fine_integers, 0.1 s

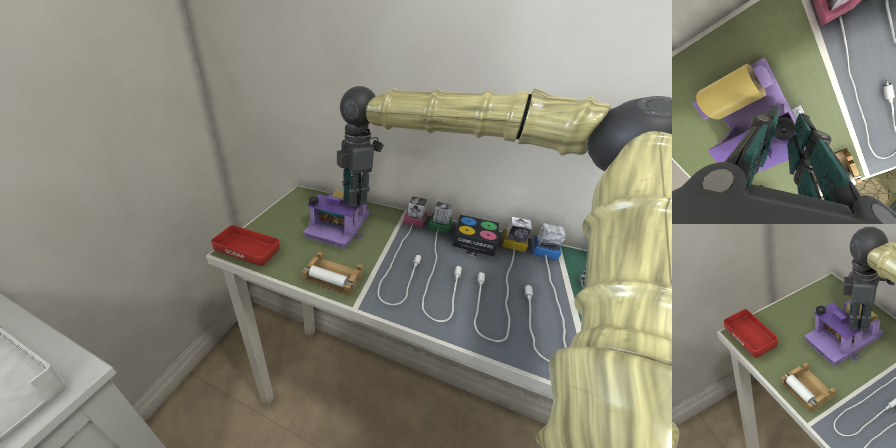R 741 -382 115, 0 0 -100, -100 7 0, 23. Base. Head -25 34. Camera 130 -38 496, 75 -35 -56, -42 -91 0
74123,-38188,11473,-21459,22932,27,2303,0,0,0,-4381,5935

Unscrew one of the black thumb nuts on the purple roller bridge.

74194,-38164,11414,-26040,17499,-87,0,3,0,1,-4365,5943
